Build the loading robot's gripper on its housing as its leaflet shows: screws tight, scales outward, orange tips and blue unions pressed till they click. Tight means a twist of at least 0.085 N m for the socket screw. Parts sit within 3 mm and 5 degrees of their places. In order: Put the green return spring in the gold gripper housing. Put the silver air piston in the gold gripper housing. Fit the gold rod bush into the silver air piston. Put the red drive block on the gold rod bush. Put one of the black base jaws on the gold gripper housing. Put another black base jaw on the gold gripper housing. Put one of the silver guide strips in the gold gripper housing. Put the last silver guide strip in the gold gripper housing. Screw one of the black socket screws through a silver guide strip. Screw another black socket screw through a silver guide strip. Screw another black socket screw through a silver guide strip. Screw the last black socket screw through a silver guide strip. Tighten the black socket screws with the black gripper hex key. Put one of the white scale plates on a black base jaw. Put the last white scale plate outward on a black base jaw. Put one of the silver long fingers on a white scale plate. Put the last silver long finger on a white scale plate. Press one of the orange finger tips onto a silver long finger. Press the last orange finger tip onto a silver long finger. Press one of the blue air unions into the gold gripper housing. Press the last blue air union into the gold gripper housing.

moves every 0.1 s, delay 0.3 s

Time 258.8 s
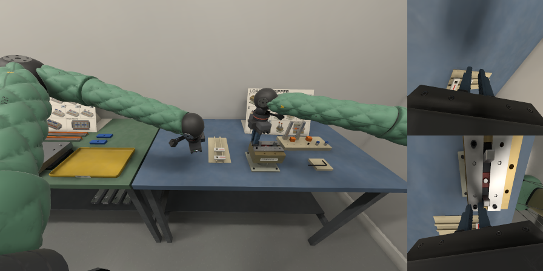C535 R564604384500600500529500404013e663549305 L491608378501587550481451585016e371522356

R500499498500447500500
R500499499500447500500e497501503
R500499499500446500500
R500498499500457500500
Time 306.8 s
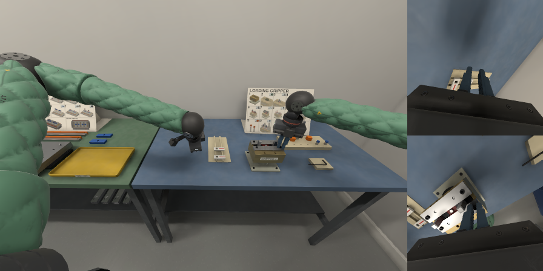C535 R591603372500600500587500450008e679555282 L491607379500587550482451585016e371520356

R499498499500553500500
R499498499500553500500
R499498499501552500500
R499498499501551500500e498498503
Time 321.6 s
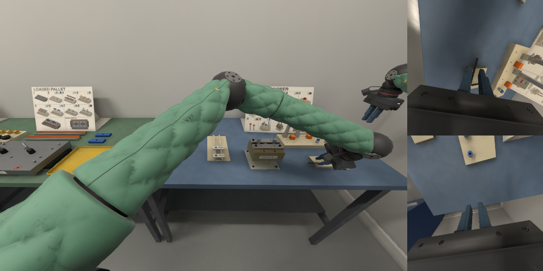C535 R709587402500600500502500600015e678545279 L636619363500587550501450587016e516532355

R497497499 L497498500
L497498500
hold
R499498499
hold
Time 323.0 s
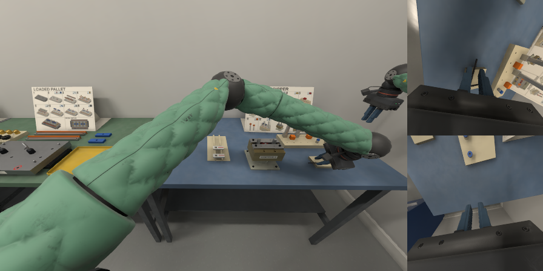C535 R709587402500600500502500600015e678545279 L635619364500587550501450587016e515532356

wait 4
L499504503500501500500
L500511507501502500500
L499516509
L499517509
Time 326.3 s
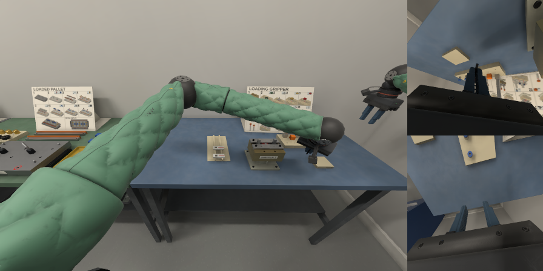C535 R709588402500600500502500600036e678545279 L620605368541580544428500569004e479539374

L478481498477483473500
L476481497476484474500e458552501
L474481497475486474500
L472482497475487476500
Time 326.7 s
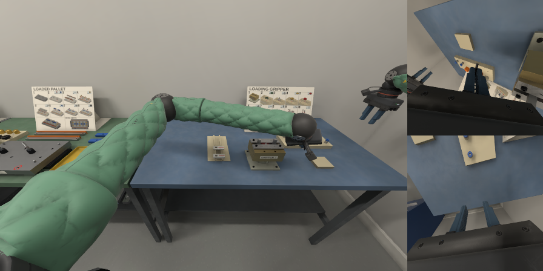C535 R709587402500600500502500600036e678545279 L613598367560571538421543544004e458556380

L472486498477490480500
L479495498484494486500
L489504498491497492500
L497504498
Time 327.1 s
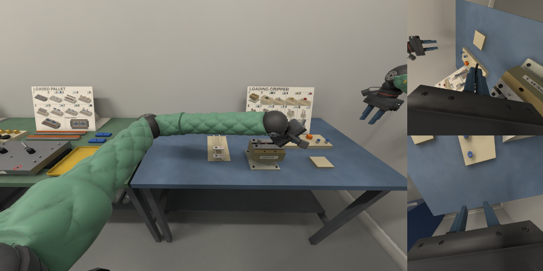C535 R709587402500600500502500600036e679545278 L600589367578555528443582498004e439578379

L499501499
L499499499500500500500
hold
L498498499
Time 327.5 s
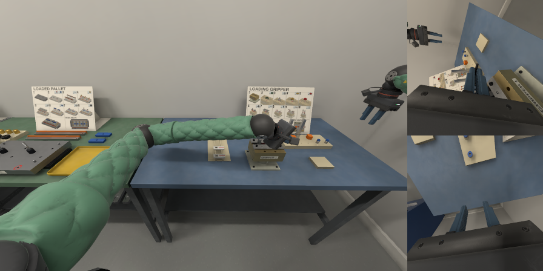C535 R710588402500600500502500600036e679545279 L596590366583550525452586486004e430590376

hold
hold
R499497498
hold
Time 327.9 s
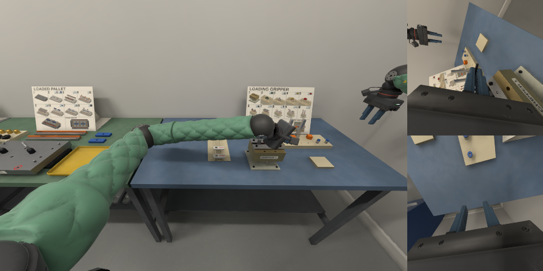C535 R709587402500600500502500600036e679545279 L596590366583550525452586485004e430590376

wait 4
R499498499
hold
hold
L499503499
L500507499
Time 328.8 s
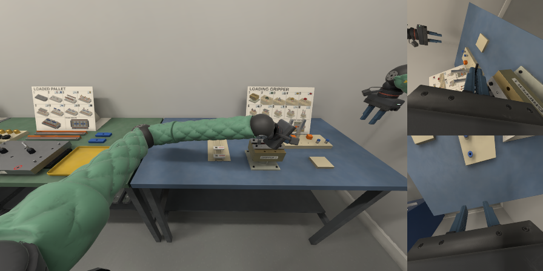C535 R710587402500600500502500600036e679545278 L596590366583550525452586485004e430590376

L500506499
L499504499
L497502499
L496500498
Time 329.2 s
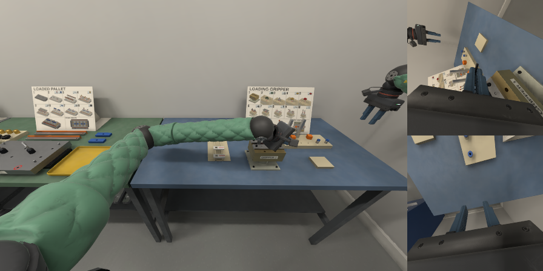C535 R710587402500600500502500600036e679545278 L597592366583550525452586485004e430591376

L495500498499501500500
L495500498499503500500
L496500498499504500500
L497501498499504500500
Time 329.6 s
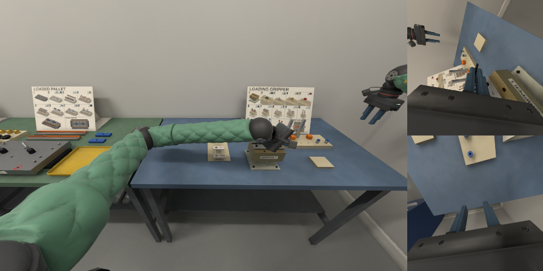C535 R710587402500600500502500600036e679545279 L596593366583550525452587486004e429592375

L496500498500506500500
L495499498500508500500
L492499497499513500500
L489499497499517500500
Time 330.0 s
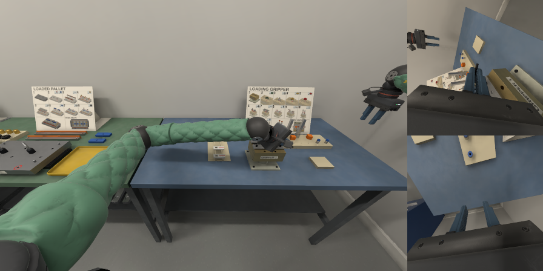C535 R710587402500600500502500600036e679545278 L595594366585550519451587489004e427591375

L487499498500519500500
L486499499500518501500
L486498501501517501500
L486498502501516501500
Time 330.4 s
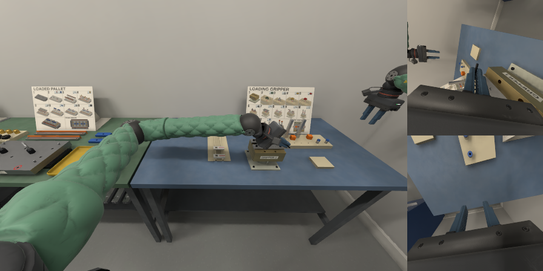C535 R710587402500600500502500600036e679545278 L591594365587549499451587499004e420584376

L490498501501511500500
hold
hold
hold
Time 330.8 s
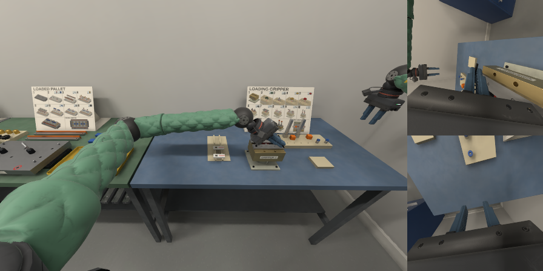C535 R710587402500600500502500600036e679545278 L587594365584550476452587511004e415580376

L501498500501493501500
L504497500501488501500
L504493500501491500500
L501490500501495500500
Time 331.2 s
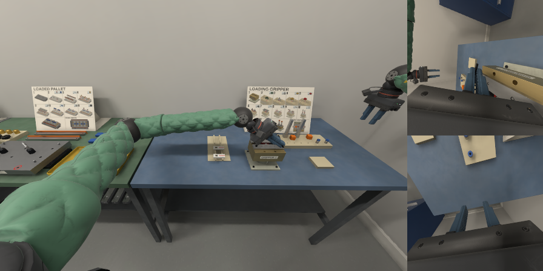C535 R710587402500600500502500600036e679545278 L587594365583549475452587512004e415582376

L494489501500494500500
L487490501500493500500
L482492501500491499500
L479494500500488500500
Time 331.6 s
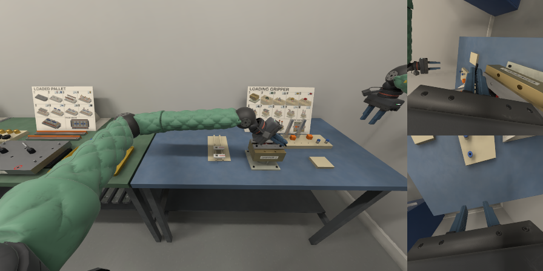C535 R710587402500600500502500600036e679545278 L588592365586550488450586506004e416576377

L478497500500487500500
L478499500500486500500
L479501500500486500500
L480500500500487500500
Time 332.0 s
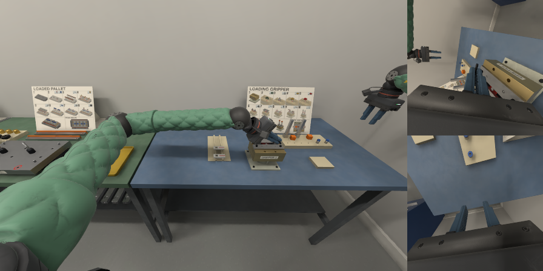C535 R710587402500600500502500600036e679545278 L581589366587550501450587498004e409575376

L482501499500489500500
L485500499501491500500e495507497
L492499499501495500500
L497499499
